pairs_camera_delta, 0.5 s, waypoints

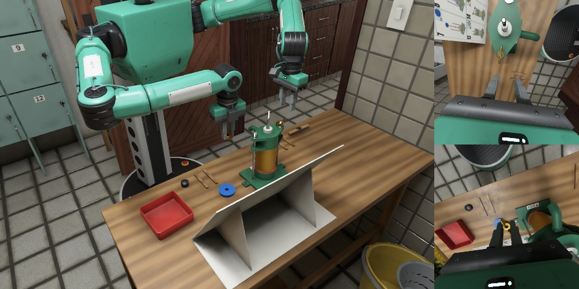R 36 -34 1037, 3 80 59, 90 -28 34, 16. L 242 -138 1047, 4 81 58, -55 -47 69, 36. Base. Camera 768, -3 -81 -59

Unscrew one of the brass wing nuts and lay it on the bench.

R: position x=-26 y=+84 z=+73 rotation rx=+0.0 ry=-5.1 rz=-4.1 grip=-7 | L: position x=-26 y=+22 z=-39 rotation rx=-0.2 ry=-0.1 rz=+0.0 | base forward=+0 left=+0 turn_left=+0.0
